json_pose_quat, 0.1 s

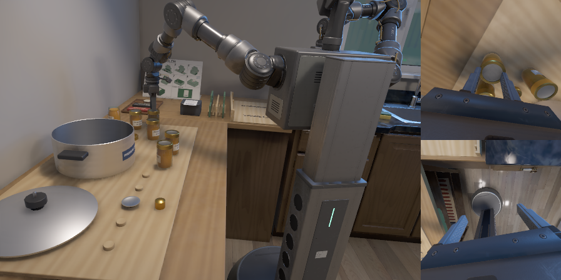R 352 -161 335, 0 0 -100, 0 -100 0, 110. L 477 619 120, 0 -1 -100, -99 -13 0, 44. Base. Camera -896 619 508, 91 -20 -37, -19 -98 7
{"right": {"position": [0.352, -0.161, 0.335], "rotation": [0.002, -1.000, 0.000, -0.001], "gripper": 0.110}, "left": {"position": [0.477, 0.619, 0.120], "rotation": [0.006, 0.753, -0.658, 0.003], "gripper": 0.044}, "base": [0.000, 0.000, 0.000]}

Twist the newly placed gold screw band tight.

{"right": {"position": [0.353, -0.160, 0.335], "rotation": [0.001, -1.000, 0.000, -0.001]}, "left": {"position": [0.478, 0.621, 0.118], "rotation": [0.001, 0.750, -0.662, 0.002]}}
